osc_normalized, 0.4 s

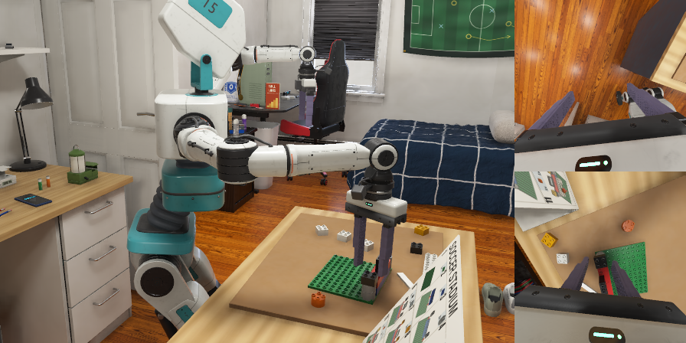R 449 -541 104, 0 0 -100, -58 81 0, 55. L 478 402 267, 0 0 -100, 0 -100 0, 128. Base. Camera 87 -1510 610, 10 96 -28, 99 -10 1

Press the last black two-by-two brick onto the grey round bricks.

[-0.029, -0.048, 0.060, 0.001, -0.001, -0.636, 0.09, 0.000, 0.000, 0.000, 0.000, 0.000, 0.000, -1.00, 0.000, 0.000, 0.000]
